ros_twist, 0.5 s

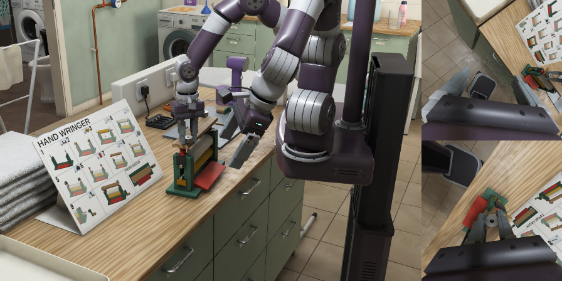R 424 -13 204, 0 -1 -100, 84 55 -1, 28. L 232 370 359, 45 -8 -89, 36 -90 26, 94. Base. Camera 80 1403 836, 17 -90 -40, -98 -19 0

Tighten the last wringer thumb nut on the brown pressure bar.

right_twist: {linear: {x: 0.000, y: 0.000, z: 0.000}, angular: {x: -0.02, y: 0.00, z: -0.35}}
right_gripper: {position: 0.000}
left_twist: {linear: {x: 0.000, y: 0.000, z: 0.000}, angular: {x: 0.00, y: 0.00, z: 0.00}}
left_gripper: {position: 0.094}
cmd_vel: {linear: {x: 0.000, y: 0.000}, angular: {z: 0.000}}
